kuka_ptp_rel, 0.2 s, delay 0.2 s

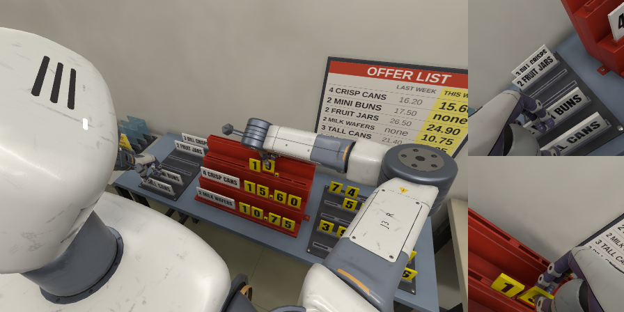R joints 90 22 -98 102 -131 80 -90, 580 -16 1010, 5 0 -100, 100 -6 5, 2, tips 15 36 124, 24 53 126, 6 54 125, -10 41 59, -22 40 53. L joints 75 89 -107 117 36 -33 59, 452 414 887, 4 0 -100, -100 1 -4, 26, tips 15 -26 124, 24 -67 126, 7 -67 125, -10 -40 66, -22 -39 59. Torso joints 744. Base. Camera 25 -206 1571, 64 37 -67, 44 -90 -8

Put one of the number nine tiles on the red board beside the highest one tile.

R: PTP_REL {A1 -0.56, A2 -0.12, A3 -0.41, A4 -0.16, A5 -0.68, A6 -0.34, A7 0.36}
R: GRIP(0.0)
L: PTP_REL {A1 0.00, A2 0.00, A3 -0.01, A4 -0.04, A5 0.03, A6 0.05, A7 -0.03}
L: GRIP(26.2)
